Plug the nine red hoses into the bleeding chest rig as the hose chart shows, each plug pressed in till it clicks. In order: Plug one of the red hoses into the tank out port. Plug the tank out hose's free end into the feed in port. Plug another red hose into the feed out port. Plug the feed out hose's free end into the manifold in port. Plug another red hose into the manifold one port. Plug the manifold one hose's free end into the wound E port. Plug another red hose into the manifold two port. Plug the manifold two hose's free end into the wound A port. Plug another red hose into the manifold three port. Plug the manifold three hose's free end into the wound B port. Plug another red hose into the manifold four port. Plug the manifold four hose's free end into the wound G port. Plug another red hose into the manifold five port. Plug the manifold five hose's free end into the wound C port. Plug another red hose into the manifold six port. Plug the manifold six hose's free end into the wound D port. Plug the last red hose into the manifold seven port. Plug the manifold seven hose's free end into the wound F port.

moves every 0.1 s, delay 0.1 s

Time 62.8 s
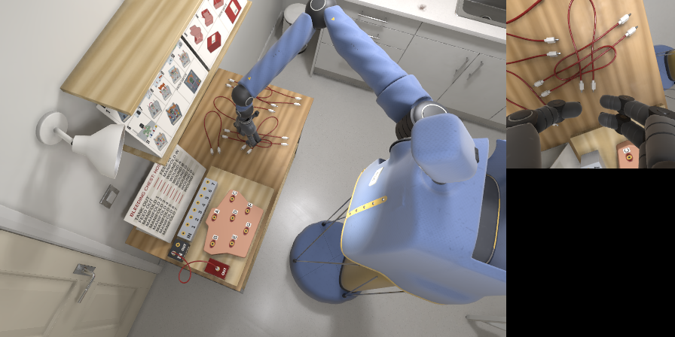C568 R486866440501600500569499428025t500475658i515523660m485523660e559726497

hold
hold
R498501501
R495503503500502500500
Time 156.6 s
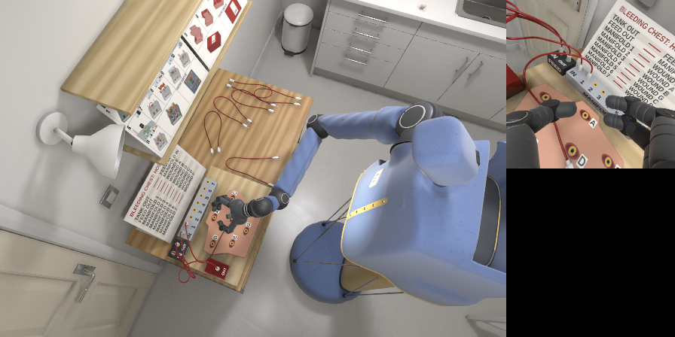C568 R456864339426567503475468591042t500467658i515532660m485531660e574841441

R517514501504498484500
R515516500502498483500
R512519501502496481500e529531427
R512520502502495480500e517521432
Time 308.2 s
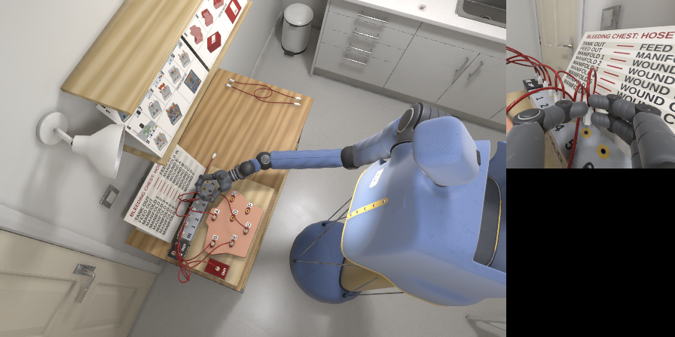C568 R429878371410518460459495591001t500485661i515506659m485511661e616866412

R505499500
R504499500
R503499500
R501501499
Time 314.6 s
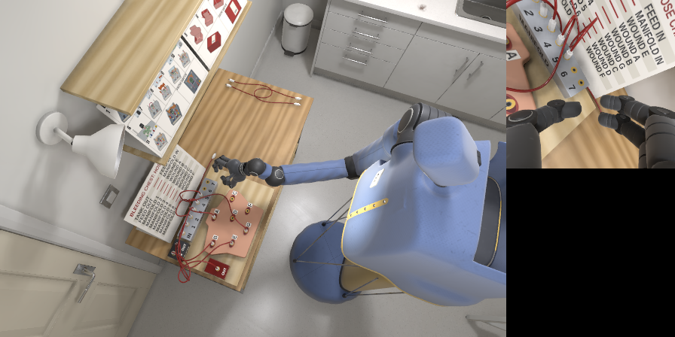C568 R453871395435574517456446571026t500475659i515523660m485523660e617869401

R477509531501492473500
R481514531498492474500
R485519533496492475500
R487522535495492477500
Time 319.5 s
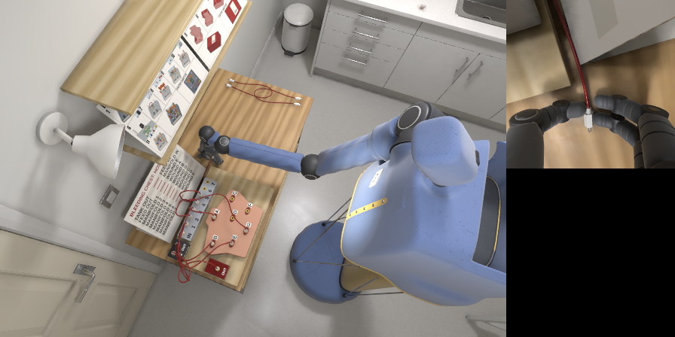C568 R439905428497600496424500565010t500482659i515514660m485515660e565853395

Ri500495500
Rt500506498i500498499m500496499
Rt500511495i500496497m500492497
Rt500514493i500493495m500489495
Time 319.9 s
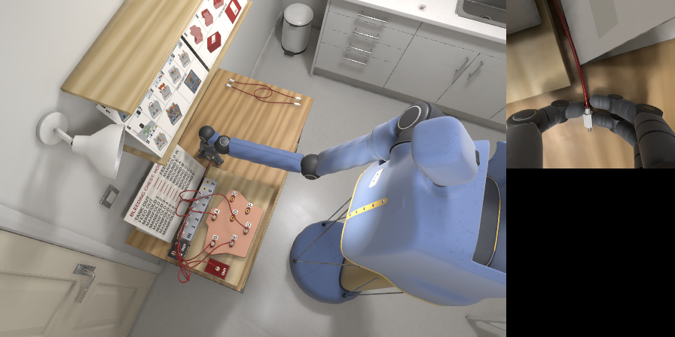C568 R439905428497600496424501565008t500481659i515508660m485515660e565853395

Rm500489495
Rt500510495i500493496
hold
Rm500489495
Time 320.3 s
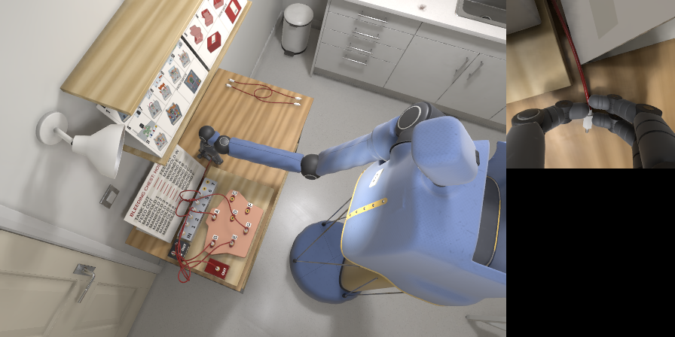C568 R439905428497600496424501565000t500486657i515506658m485512660e565853395

Rt500510495
Ri500493497
R501500499
hold
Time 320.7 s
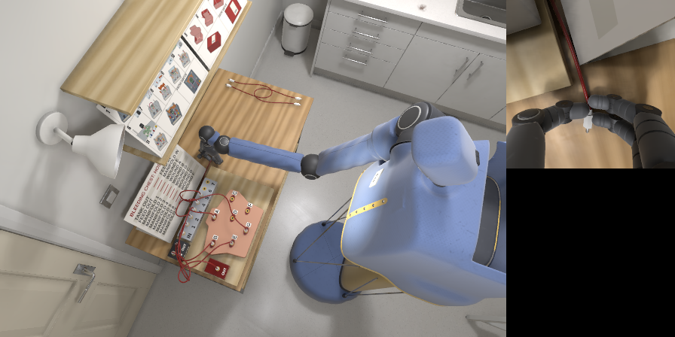C568 R439905428497600496424500565000t500487657i515506658m485512660e565853395

Ri500493496m500488495
hold
hold
R501499499
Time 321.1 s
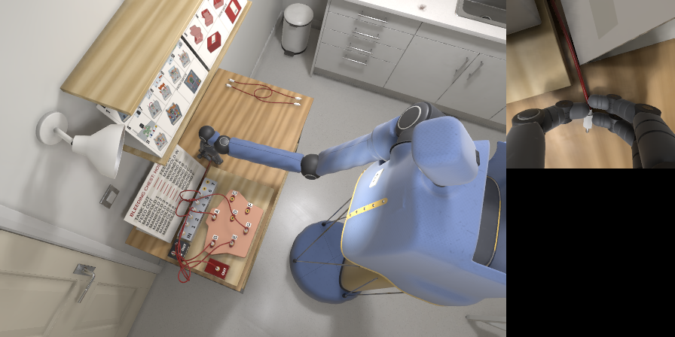C568 R439905428497600496424500565000t500487657i515506659m485512660e565853395

R501497499
R501495499
R500492498
R500490498
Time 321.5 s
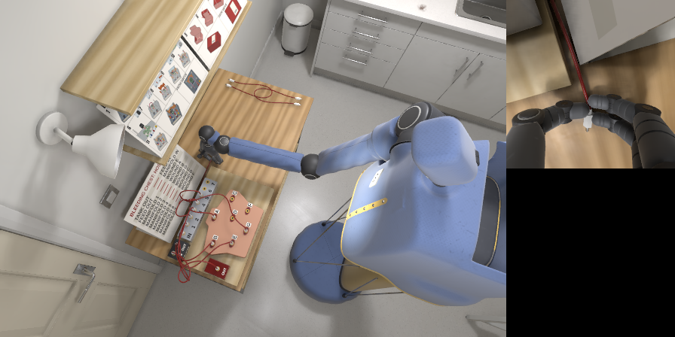C568 R439904428497600496424501565000t500487657i515506659m485512661e565853395

R500489499
R501491500
hold
hold
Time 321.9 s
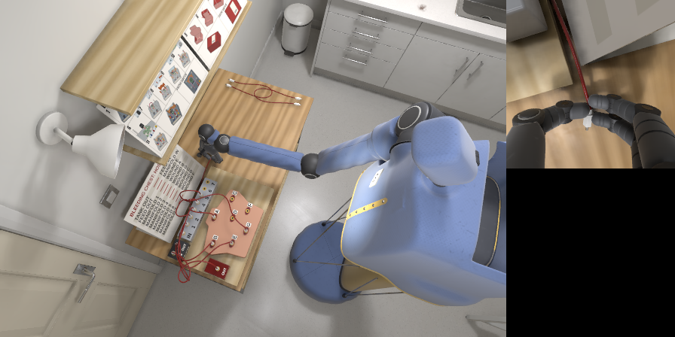C568 R439900428497600496424500565000t500487657i515506659m485512661e565853396

R500499498
hold
hold
hold
R501497499
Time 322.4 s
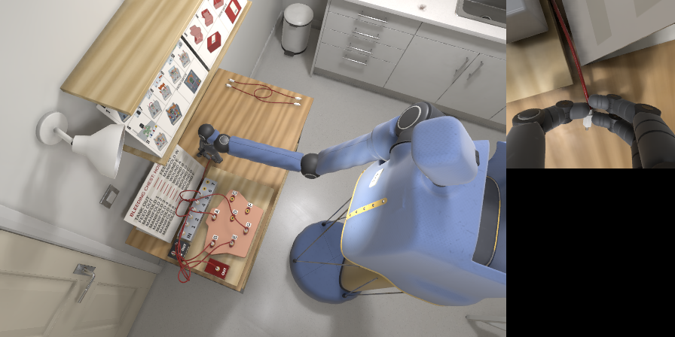C568 R439900428497600496424501565000t500487657i515506659m485512661e565853395

hold
hold
R501499499
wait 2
R501496499
R501493499
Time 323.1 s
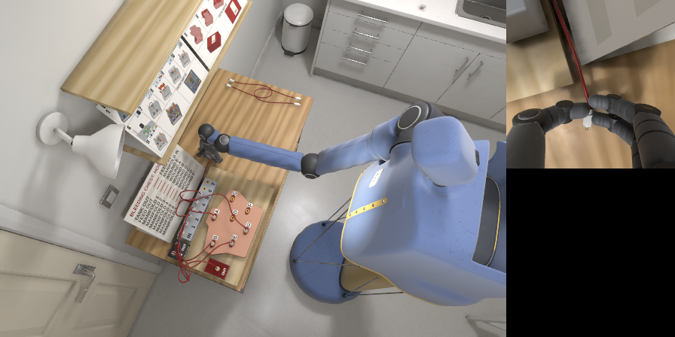C568 R439900428497600496424501565000t500487657i515506659m485512661e565853396

R501486498
R501479497
R504469494501500502500
R507460491503500504500
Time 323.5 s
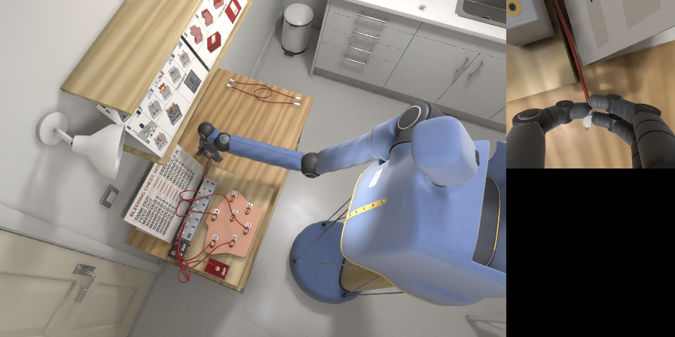C568 R440895428497600496424500565000t500487657i515506659m485512661e565852397

R511454487506501508500
R514452484509502514500
R515458482511502518500
R514464482511501521500
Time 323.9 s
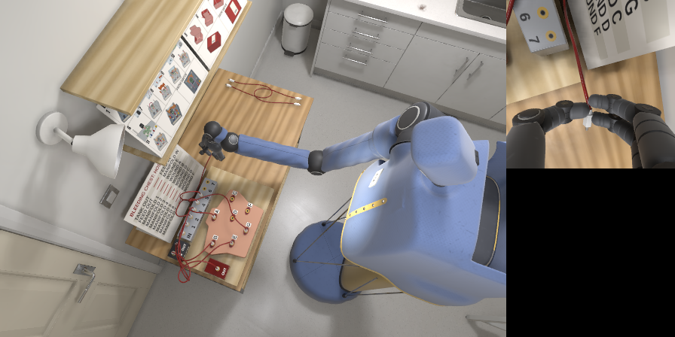C568 R443879424487599503425488565000t500487657i515506660m485512661e575856402

R513467481510501524500
R514468480509500525500
R515469480507499525500
R515469479504498526500
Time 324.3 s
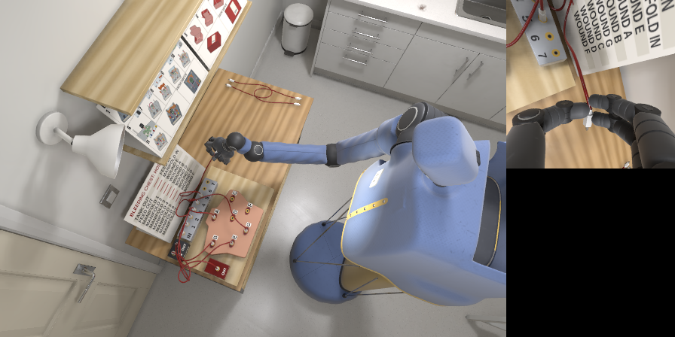C568 R449861416452585521439450561000t500487657i515506660m485512661e595861415

R516468477502496526500
R517466475501495526500e558520462
R518465473498494526500e562520453
R519466471496493524500e561514462
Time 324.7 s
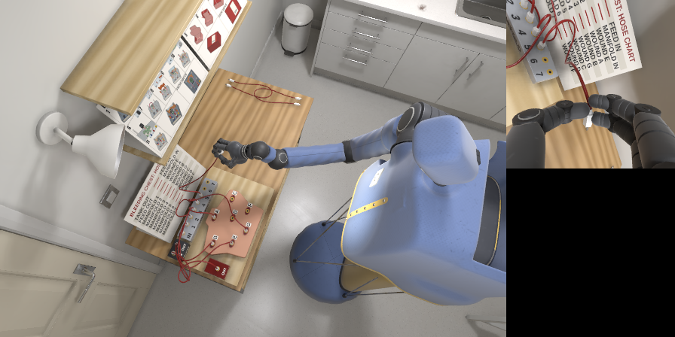C568 R454848408427564522456431557000t500487657i515506660m485512661e617865417

R520468469494491522500e554506482
R520469466492489520500e547499503
R519472461490487516500
R519473457489486513500
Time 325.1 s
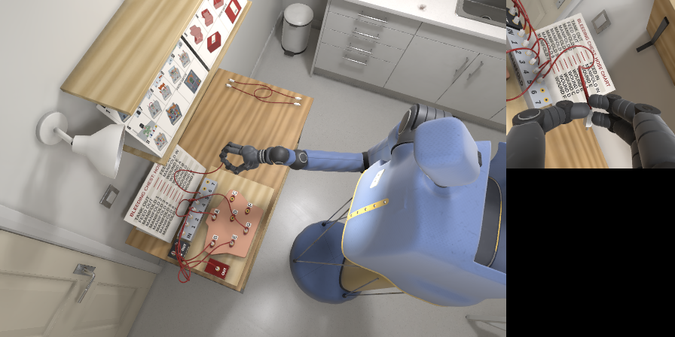C568 R462833396408538509474423558000t500487657i515506659m485512661e638868407

R519476454488486508500
R519479450487486504500
R517484448485487502500t500511494i500492495m500488494
R515489449483487502500
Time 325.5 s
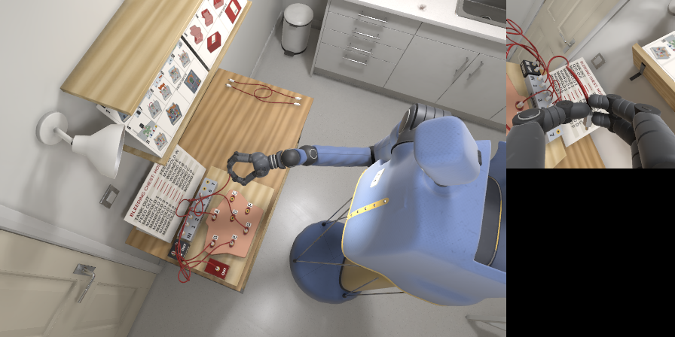C568 R471821374404523484472431567000t500487657i515506660m485512661e645866414

R514497450481488503500
R513507453480489503500
R510525466481489501500
R505541482482489498500
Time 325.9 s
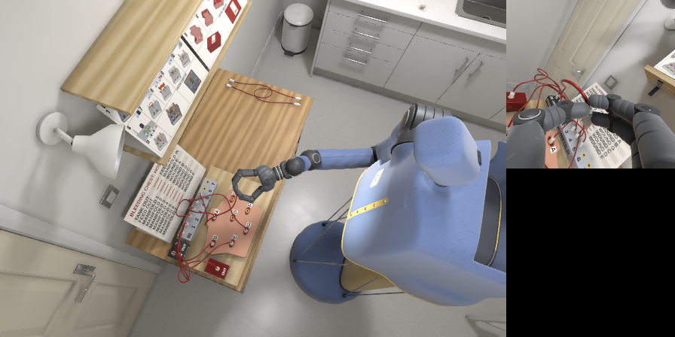C568 R477819353408512464463451579000t500487658i515505659m485511661e649866413

R499550502485489493500
R495552516489490489500
R492550523492491486500
R490548524495492485500
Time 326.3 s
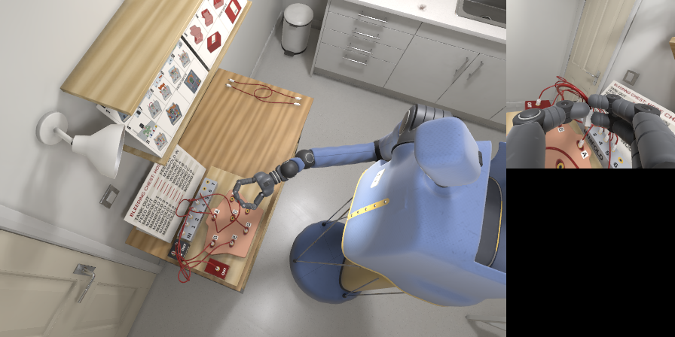C568 R478836350414510450450470581000t500487658i515505659m485511661e652863423

R488547527496493488500
R487547530496495493500
R486547526496497498500t500510495i500493496
R486548519497498500500t500509495i500494496m500490495e490498506
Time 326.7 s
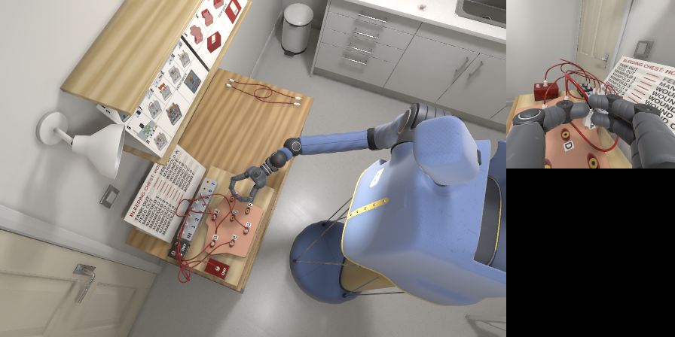C568 R472861363423519439437489577000t500487658i515505659m485511661e645858435

R489542509t500506497i500496498m500493497e490497507
R493533501500500500500e493499503
R497522497t500507496i500495497m500492496e497502498
R499510497t500509495i500493496m500491496e499502497
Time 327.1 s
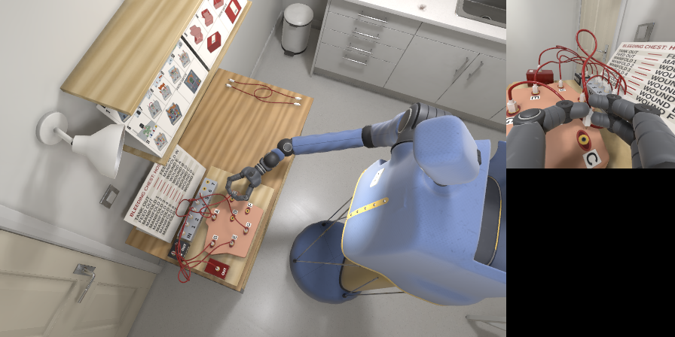C568 R467880369424517437435492576000t500487659i515506660m485511661e641858437

R501503498t500508495i500494496e500500499
R501500498t500506497i500496497m500493497e501499501
Re500499501
hold
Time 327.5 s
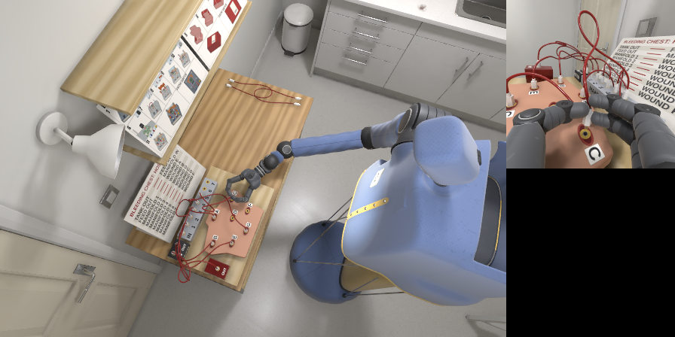C568 R467883368424517437436491576000t500486659i515506660m485511661e641858436

hold
hold
hold
hold
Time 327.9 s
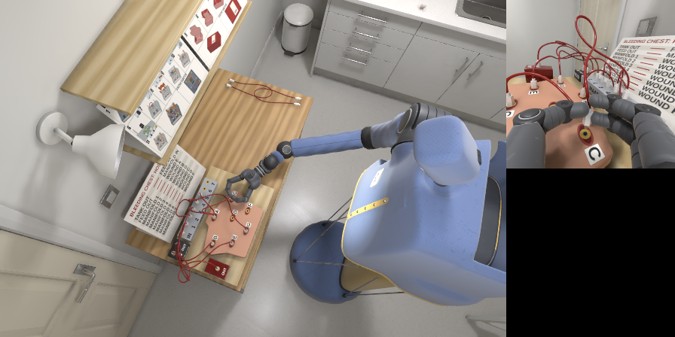C568 R467883368424517437436491576000t500486659i515506661m485511661e641858436

hold
hold
hold
R502499500
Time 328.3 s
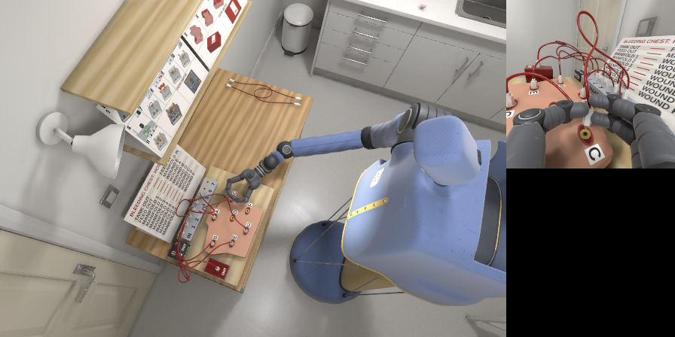C568 R467883368424517437436491576000t500486659i515507661m485511661e641858436

R503499501
R504499501
R504500501
R504500501
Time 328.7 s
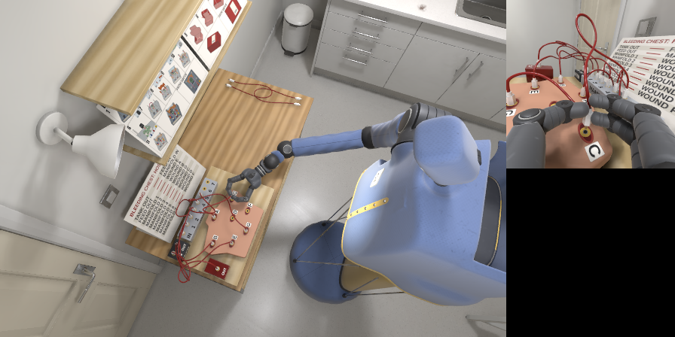C568 R468883369424517437436491576000t500486659i515507661m485511661e641858436

R503500501
R501501499
R499502497
R498502497
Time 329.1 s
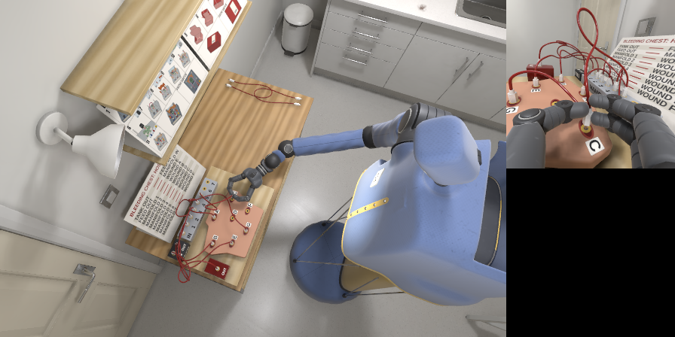C568 R469884370424517437436491576000t500486659i515507661m485511661e642858437

R498503497
R498503497
R498503497
R498503498
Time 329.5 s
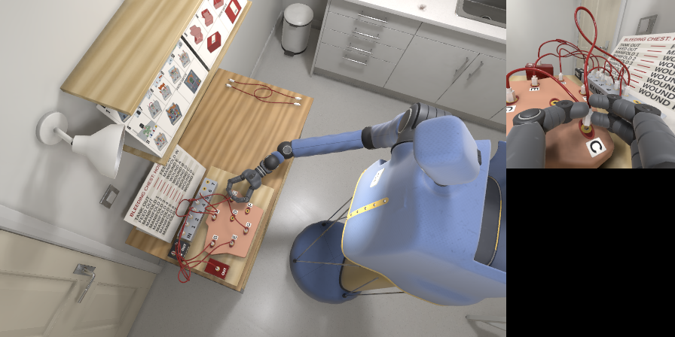C568 R467885369424517437436491576000t500486659i515507661m485511661e641858436

R499503497
R501498499t500508495i500493496m500492496
hold
hold
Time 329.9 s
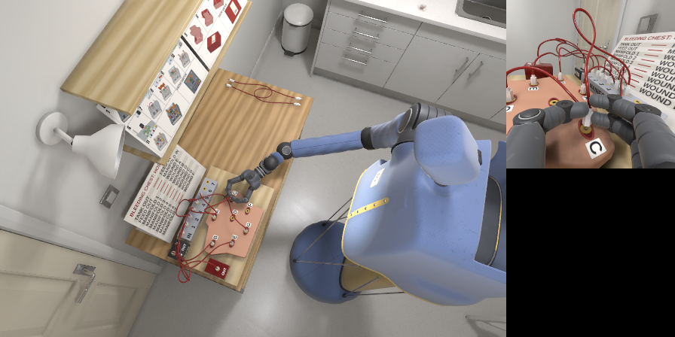C568 R467886369424517438436491576000t500486659i515507661m485511661e641858436

hold
hold
hold
Rt500506497i500495497m500493497
